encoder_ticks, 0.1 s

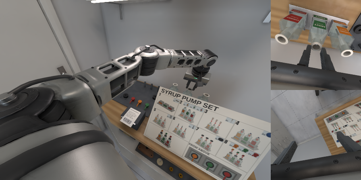R joints -18 131 40 103 -49 94 -144, 371 -284 432, 0 0 -100, 0 100 0, 110. L joints 92 10 -99 43 85 -73 45, 659 125 200, 30 5 -95, -17 99 0, 26. Torso joints 481. Base. Head 44 40. Camera 101 60 544, 55 54 -64, 70 -71 0
1841,3542,2504,3215,1495,3123,404,110,3090,2160,925,2541,3013,1220,2563,26,481,0,0,2048,2554,2498

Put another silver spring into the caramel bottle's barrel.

1841,3542,2504,3216,1495,3123,405,110,3101,2166,931,2550,3014,1206,2564,26,481,0,0,2048,2552,2498
